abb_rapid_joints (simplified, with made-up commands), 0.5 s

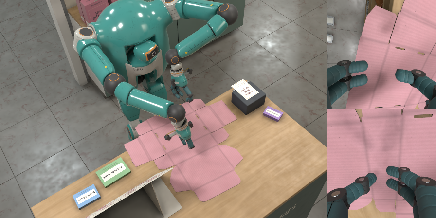R joints 96 21 -75 39 98 -80 -145, 616 -22 67, 4 17 -98, -100 -1 -4, 15, tips 0 -17 146, 12 16 147, -12 15 147. L joints 109 50 -96 125 79 -72 -66, 392 81 79, 29 4 -96, 93 23 29, 40, tips 0 29 130, 12 -27 131, -12 -28 131. Torso joints 482. Base. Camera 1451 -442 1459, -59 23 -77, 45 89 -8
T_ROB_R: MoveAbsJ [96.4,21.1,-75.5,38.8,98.1,-80.1,-144.6], v10, fine, tool0;
T_ROB_R: g_MoveTo 15.5;
T_ROB_R: Set_thumb [0.0,-16.9,145.6];
T_ROB_R: Set_index [11.5,16.0,146.8];
T_ROB_R: Set_middle [-11.5,15.3,146.5];
T_ROB_L: MoveAbsJ [109.5,49.7,-95.9,125.4,79.1,-72.3,-65.7], v10, fine, tool0;
T_ROB_L: g_MoveTo 39.7;
T_ROB_L: Set_thumb [0.0,29.0,129.6];
T_ROB_L: Set_index [11.5,-27.5,130.7];
T_ROB_L: Set_middle [-11.5,-28.1,130.7];
Set_torso [482.1];
Set_base [0.0,0.0,0.0];

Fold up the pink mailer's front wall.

T_ROB_R: MoveAbsJ [93.8,15.3,-75.3,28.9,96.3,-77.0,-150.1], v100, fine, tool0;
T_ROB_R: g_MoveTo 16.0;
T_ROB_R: Set_thumb [0.0,-16.6,145.0];
T_ROB_R: Set_index [11.5,16.7,147.0];
T_ROB_R: Set_middle [-11.5,15.6,146.6];
T_ROB_L: MoveAbsJ [108.3,41.6,-101.0,131.2,62.9,-73.4,-61.0], v150, fine, tool0;
T_ROB_L: g_MoveTo 39.5;
T_ROB_L: Set_thumb [0.0,29.1,129.9];
T_ROB_L: Set_index [11.5,-27.3,130.8];
T_ROB_L: Set_middle [-11.5,-28.5,130.7];
Set_base [0.2,-0.1,0.0];
